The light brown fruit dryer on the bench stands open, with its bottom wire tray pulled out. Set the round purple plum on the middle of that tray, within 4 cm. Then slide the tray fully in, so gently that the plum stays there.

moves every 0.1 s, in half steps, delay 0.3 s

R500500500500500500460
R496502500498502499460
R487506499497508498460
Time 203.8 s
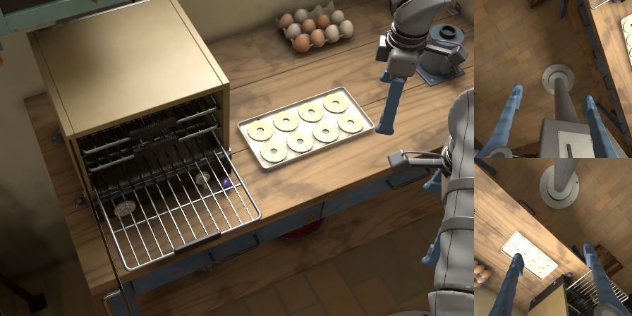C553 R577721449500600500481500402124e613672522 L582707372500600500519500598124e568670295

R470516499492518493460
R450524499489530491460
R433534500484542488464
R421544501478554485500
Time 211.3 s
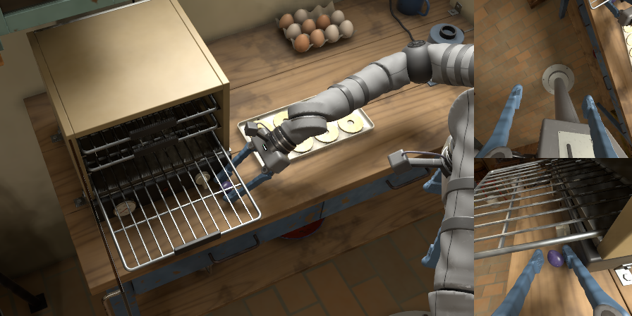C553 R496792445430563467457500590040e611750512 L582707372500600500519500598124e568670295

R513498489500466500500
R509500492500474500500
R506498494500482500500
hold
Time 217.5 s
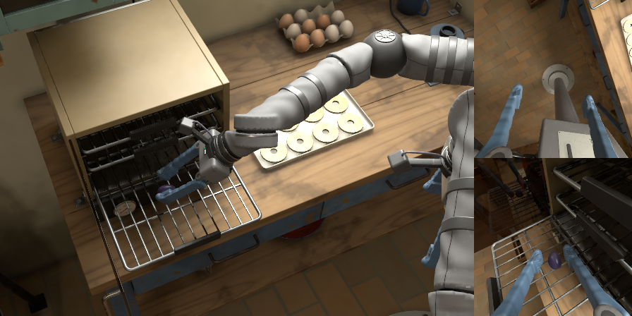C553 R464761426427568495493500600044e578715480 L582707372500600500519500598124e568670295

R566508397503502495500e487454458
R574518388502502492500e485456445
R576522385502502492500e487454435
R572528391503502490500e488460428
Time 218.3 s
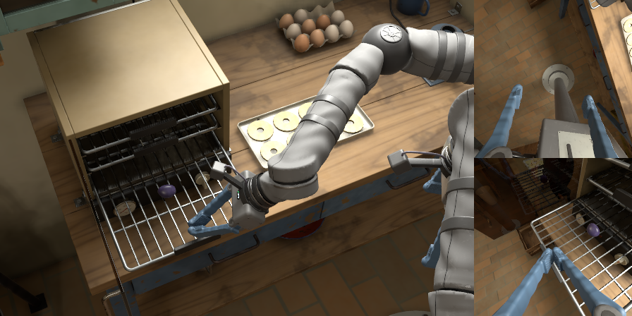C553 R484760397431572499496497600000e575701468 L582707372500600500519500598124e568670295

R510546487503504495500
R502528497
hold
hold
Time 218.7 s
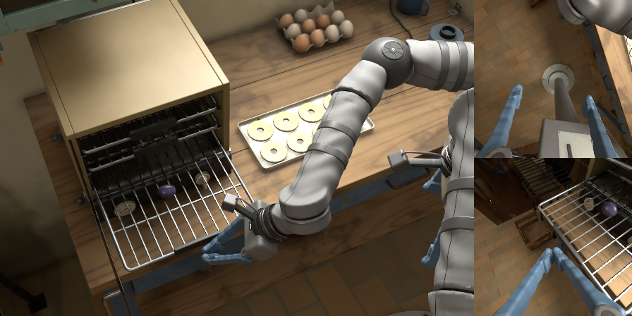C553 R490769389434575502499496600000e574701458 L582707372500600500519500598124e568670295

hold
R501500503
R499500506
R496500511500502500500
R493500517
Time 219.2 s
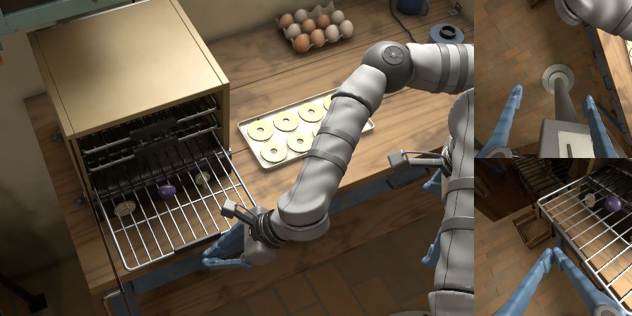C553 R490771389435576503499495600000e574701456 L582707372500600500519500598124e568670295

R491500520
R492500521500502500500
R493500517
R493500517502502501500
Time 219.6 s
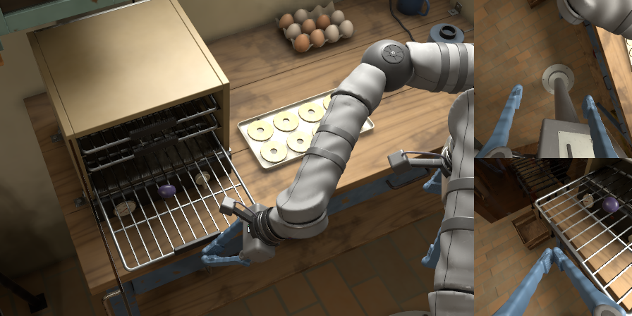C553 R489771391435576504500495600000e574701457 L582707372500600500519500598124e568670295

R491500520
R488500525503502499500
R484500532
R482500538503504499500
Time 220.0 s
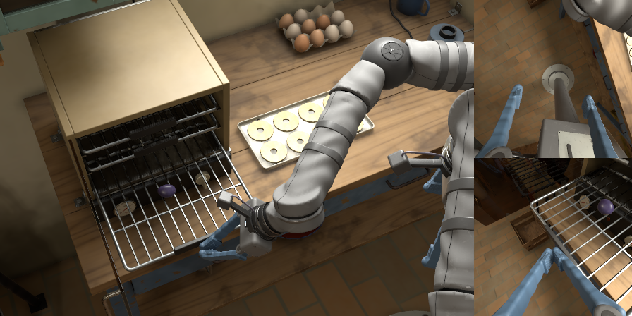C553 R488771394434575504501495600000e574702459 L582707372500600500519500598124e568670295

R477500547502504501500
R475500550502506501500
R472500556503506502500
R474500557
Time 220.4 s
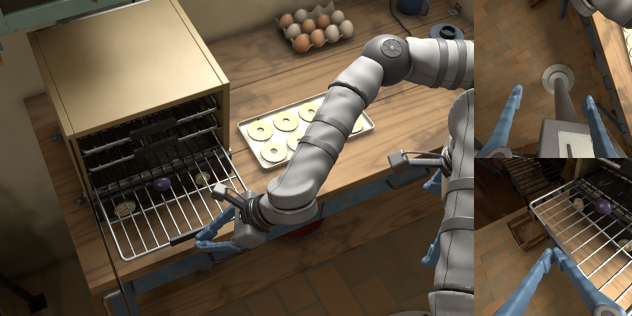C553 R485771399435576506502494600000e574702461 L582707372500600500519500598124e568670295

R474502557504506500500
R474500557504506500500
R472502556505506503500
R471500557505506503500
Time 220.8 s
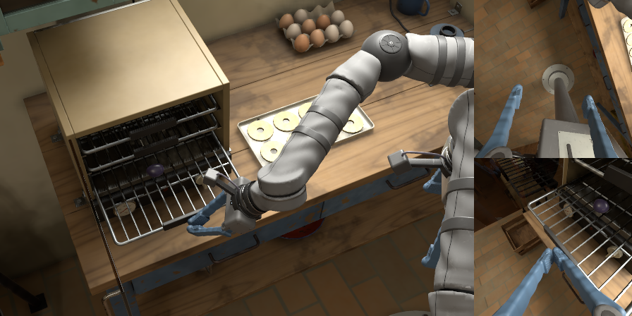C553 R481771409434575510505492600000e574702465 L582707372500600500519500598124e568670295

R471500557507506504500
R472500556507506504500
R474500557507506504500
R473502558507506504500
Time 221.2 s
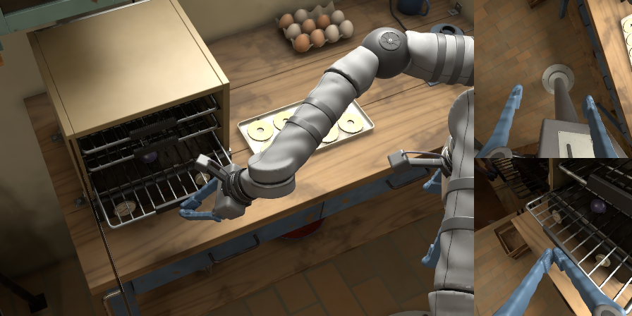C553 R476771417434574514509490599000e575703467 L582707372500600500519500598124e568670295

R473500558507508504500
R472502556507508504500
R474500552507508504500
R476500549508506502500
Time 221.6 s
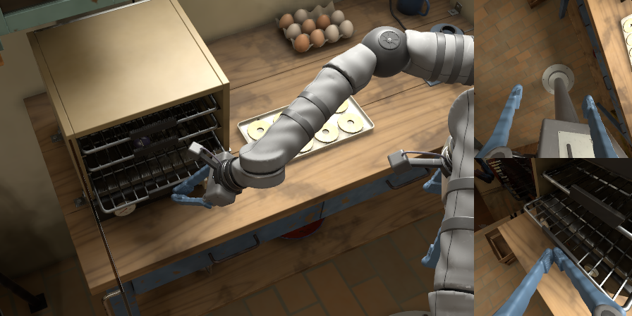C553 R471771428433572519513486598000e575703469 L582707372500600500519500598124e568670295

R479498544508506502500
R482500536
R487500527505504503500
R490500522
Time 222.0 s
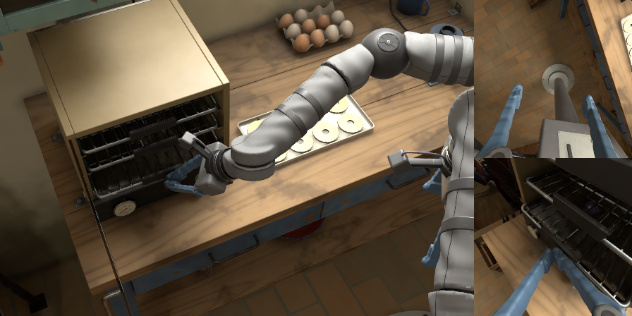C553 R467771437433570525517482597000e575705469 L582707372500600500519500598124e568670295

R492500518
R493500517
R495500513
R495500509502500501500
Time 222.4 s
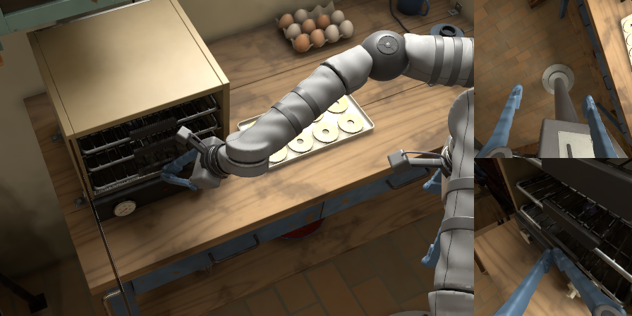C553 R464771442432568528520479596000e575705468 L582707372500600500519500598124e568670295

hold
hold
hold
R503500495
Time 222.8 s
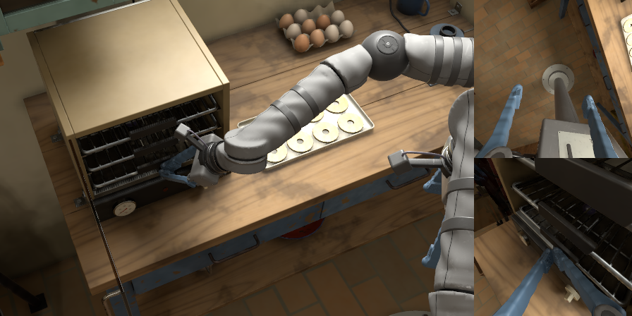C553 R463771443432568529520479596000e575706469 L582707372500600500519500598124e568670295

R508498482500502500540
R521496456500502500540
R531492430500500500540
R540490415500500500540
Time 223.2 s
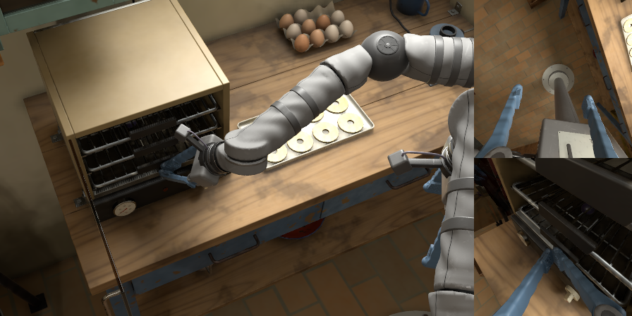C553 R464771443432567529520479596000e575706469 L582707372500600500519500598124e568670295

R541490413500500500540e495470460
R534494429500500500540e497470461
R524496451500500500534e497472468
R511498476
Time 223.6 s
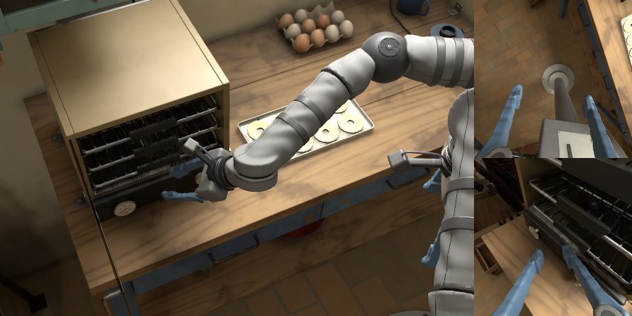C553 R468770434432567529520479596040e574704465 L582707372500600500519500598124e568670295

hold
hold
hold
R501500498
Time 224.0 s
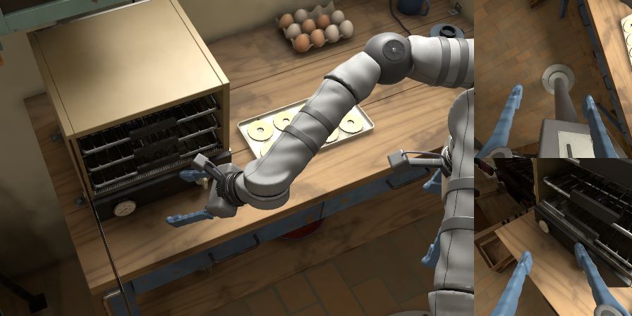C553 R473769424432567530521479596090e574699460 L582707372500600500519500598124e568670295

hold
hold
hold
hold
hold
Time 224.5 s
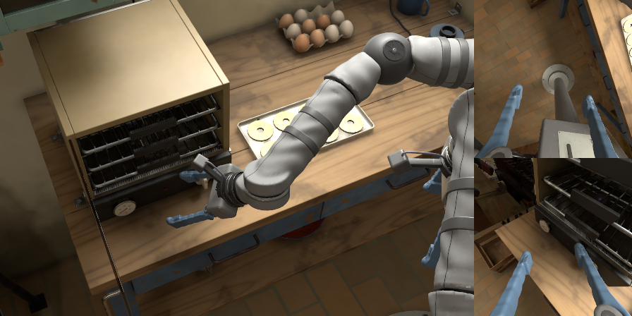C553 R473769424432567529521479596090e574699460 L582707372500600500519500598124e568670295

hold
hold
hold
hold
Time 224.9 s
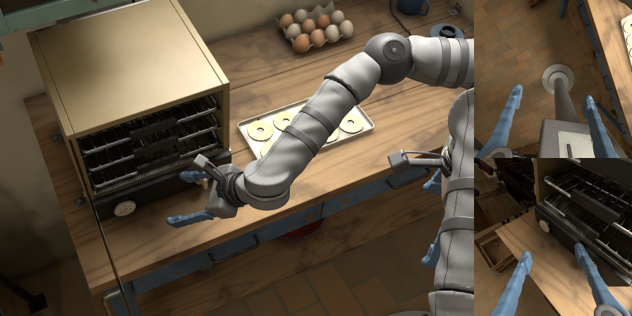C553 R473769424432567529521479596090e574699460 L582707372500600500519500598124e568670295

hold
hold
hold
hold
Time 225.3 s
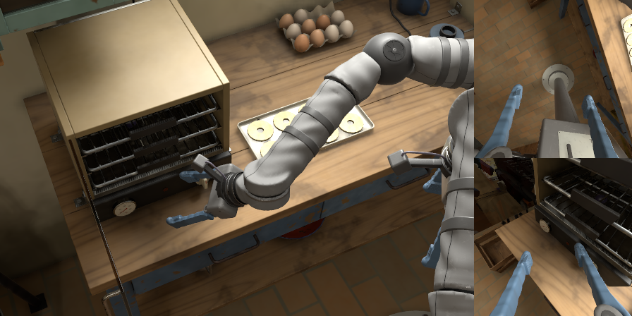C553 R473769424432567529521479596090e574699460 L582707372500600500519500598124e568670295

done
